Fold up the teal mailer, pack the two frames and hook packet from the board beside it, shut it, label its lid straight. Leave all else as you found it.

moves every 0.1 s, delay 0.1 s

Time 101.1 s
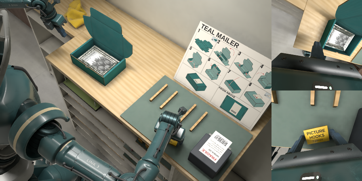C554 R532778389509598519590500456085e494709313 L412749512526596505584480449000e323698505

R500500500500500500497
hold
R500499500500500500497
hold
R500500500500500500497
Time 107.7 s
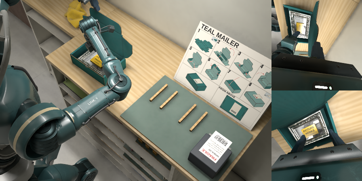C554 R459755482512598514559505420077e483714409 L455713515523597505563481575000e372678499

R526496477501518505497 L478523474502500499500e468503511
R526496477501517505497 L479534475503500499500
R527495478502517505497 L484544481503500498500
R527496479501518505497 L492547491
R527494480501518505497 L498535497
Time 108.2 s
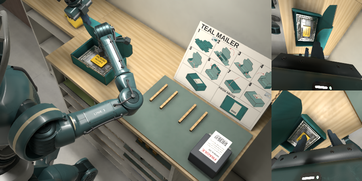C554 R474752468507599514525512404069e495718392 L446727503528596510562474574000e356682505

R525493483502517505497 L502525502
R525493489502517505497 L505521506
R525494497503518504497 L509518510
R524493504504518503497e504495493 L507513511
R522492511506517502497 L490502503500500500500
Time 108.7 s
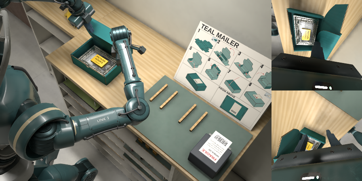C554 R486748463504598517495517402062e498718385 L448736506527596510562474574000e358686505

R522491517506517501500 L471492497500500500540
R521491522506517501500 L468491500501500500540
R521490524507517501500 L473495507501500500540
R522491524507517501500 L473501520502499501540
R521491524506517501500 L469504531503499500540
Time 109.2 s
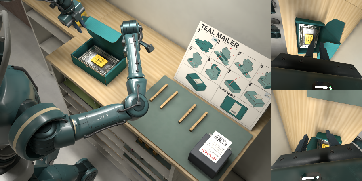C554 R498743474508596526464527411060e497715388 L435733507528595511562473574023e347686507

R520491524506517501500 L467505538503499500532e467504499
R518492522506516500500 L471505539503500500500
R511494519504510500500 L484504539503500500500
R503496516502504500500 L499505540502500500500
R499498511 L515505541502501499500
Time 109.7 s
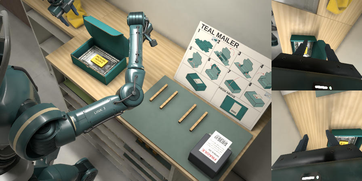C554 R507739485513594532442534425060e493712396 L422736527528594517561469573060e333689506

R499500506 L525505540502502499500
L527505536502502499500
L525504529502501499500
L520501517
L516499505
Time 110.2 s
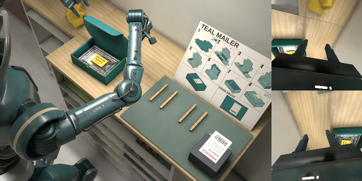C554 R506739488514594532442534426060e491711399 L433738546530594518562466570060e347691508

L511498500
L507499500
hold
hold
hold
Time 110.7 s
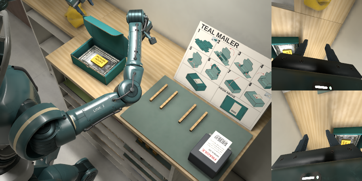C554 R506739488514594532442534426060e491711399 L438738547530593519562466570060e353691507

R497499503501499500500 L501499494501500500500
R493499506501498500500 L503499487501499501500
R487499504 L503499484
R484499500500499500500 L502500483500499500500
R481500493e505502493 L496500480e491495501
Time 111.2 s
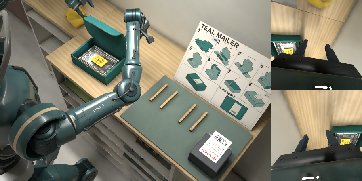C554 R502738489513593534444535425060e491711400 L439737542529593520562465570060e352691507

R478500489500499500500 L493501475e485493500
R471501490500498500500 L496501470500502500500e488496500
R468502494500496500500 L501502468500505500503
R468503501498490501500 L507503470499510502500
R469505505496485501500 L510505472498515505500
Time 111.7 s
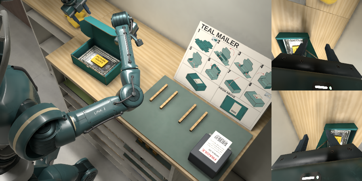C554 R490738483513594533448535422060e493713396 L436737529529594520566465567063e346689507

R472506503495482501500 L508506474498518506500
R478507499495482501497 L503507478498518505495
R485506500496484501500 L502506484498516503500
R490505502498486501500 L503505490498514501500
R493504503499487501500 L504504494498513501500
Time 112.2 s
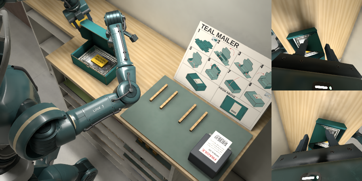C554 R479741484503596527475527407058e490714400 L439740518525596509586473544058e350689507

R493505502499488501500 L503505494499512501500
R490510496500491500500 L498510490501509500500
R487516490502494498500 L493516485502506498500
R487521487505497499500 L489521484502503495500
R487525486507498501500e510522475 L488524485501502493500
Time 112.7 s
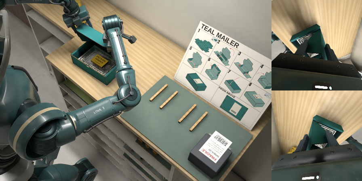C554 R474746482499596529492529404058e491717398 L438746512527596506592472528058e349692508

R491525486506498502500e510520473 L487524488499501493500
R494521486504499504500 L488520491497501495500
R497514490502499503500 L491513495497501497500
R499508494501500502500 L495507498
L498502500499500500500
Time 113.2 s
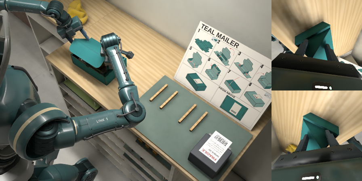C554 R470756476494593537493537407058e495726387 L432755507537593503589463527058e338698508

hold
R501501500499500500500 L500500500
hold
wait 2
L492493497496495505540e500493500
L484487495491490509540e500487499
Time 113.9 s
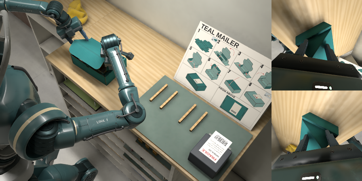C554 R470756475494592537493537407058e495727386 L432756507537593502589464527058e337698508

L481484494490488511540e500489499
L481486494490488511536e500492499
L485487494491490510500
L488490494492491508500
L493494494495491505500
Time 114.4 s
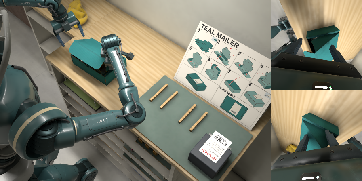C554 R470756475494593537493537407058e495727386 L422748503519598490586488550104e337693508

L497498495497489503500
L501502492497487502500
L507504488497485502500
L519507480497486502500
L529509476498489501493
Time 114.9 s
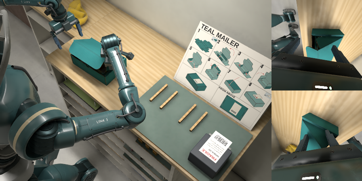C554 R470756475494593537493537407058e495727386 L422747499517598488574496568108e338692508

L523509486500494500500
L513508499502498499493
L506508506504499496492
L504508506506500494500
L504509506508500494493
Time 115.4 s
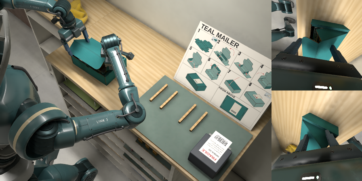C554 R470756475494593537492537407058e495727386 L432752494519598492566493575095e347693508

R500498499 L504510506508500494500
R502484495 L504510506508500493493e494500500
R505469491500500500493 L504508505508500493500
R508472489499503500500 L504506505504500497493
R510485487498506500500 L505504505
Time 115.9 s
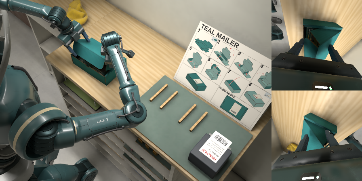C554 R471750473494593537492537407058e496724386 L434755497532594508564472572083e344693508

R517494480498511500493 L501508501497500503493
R523496472497516500500 L498511497495500504500
R526496468496518500493 L495515494492500506494
R524497471496517499500 L495517494491500508500
R515498482497511499493 L493514492491500507504
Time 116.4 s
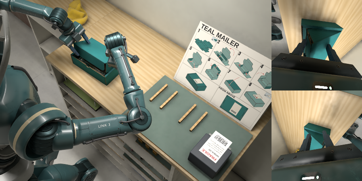C554 R481744461502594533472533410036e500722377 L435757497530595505564476573067e345694508

R505500494 L490513490493500506509
R501500500499500500497 L489514488494500505500
R500500500 L489514488495501504500
L493512492
L496510497
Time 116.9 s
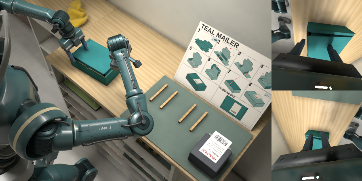C554 R485744456506595530463530412026e501721374 L431763493522597495565489575076e346697508

hold
hold
hold
R520498482494497498500 L499483500
R540495463487494495500e509483477 L500466500499499502493
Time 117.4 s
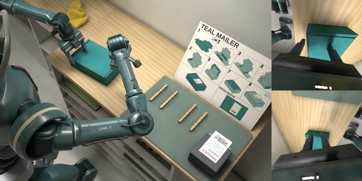C554 R485744456506595530464530412026e501721374 L430765492522597494566490575076e346698508

R549493455485493494500e511472471 L506465501
R548494455484493494500e509467472 L512478503500499501493
R550495456484494494500e506470474 L524485508499498503493
R550497457484493493500e504473476 L537485512499496504500
R546500462483492494500e502478486 L545485513499496505493e549492489
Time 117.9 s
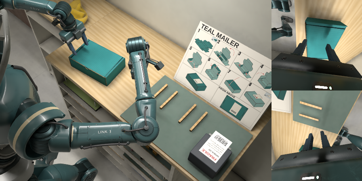C554 R509741435515599505477509403026e506708360 L435751494519598493564493576062e351692507

R540499468481492494500 L545485514499496505500
R532499476479491494500 L544484515499495504493
R525501482478490495500 L540488513499496504500
R523502484477490495500e497467517 L526492509500497502493
R523502484477490495500e495459516 L511497504
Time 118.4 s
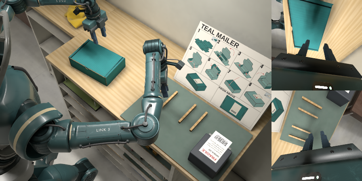C554 R529741419527593474492475403026e506701359 L459743501511599492559500581048e378689499

R524500483477490494500e494470518 L502499502501499500493
R524504484476490495500e495487521 L501501501500500500500
R525504485477490495500e496495519 L501500501500500500493
R524503485477490495500e497501517
R523504485477490495500e497503515 L499500500500500500493
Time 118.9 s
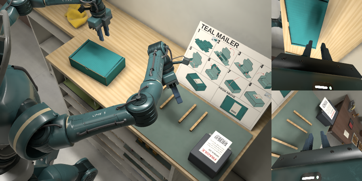C554 R542743410542571444505437423026e504688369 L462742502510599492558501582026e382689497

R524505485477490495500
R524504485477490495500 L500500500500500500494
R524504486477490495500 L500500500
R524504486477490495500
R523504486478490495500
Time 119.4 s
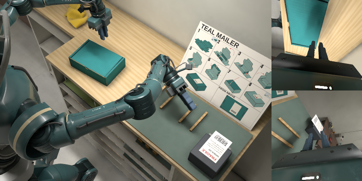C554 R555745402560539430509410458026e502692376 L461742502510599492557501582013e382689497

R523504486479490496500e502515499
R521503487480491496500e502516495
R513502491487494497500e502512494
R506501496494497499500e502508494
hold
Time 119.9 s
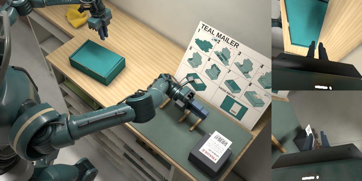C554 R566747396573509432506400494026e503699376 L462742502510599492557501582013e382689497

hold
hold
hold
R504518495500500499500e501517498 Le500499500
R509533490e500529498
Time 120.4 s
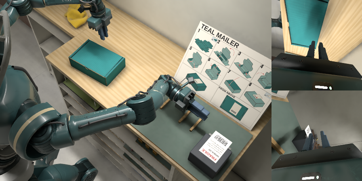C554 R567747395574508433506400495026e503700375 L462742502510599492557501582013e382689497

R511533488
R509521490
R509511490e501513494
R512505489
R514503487500500500500
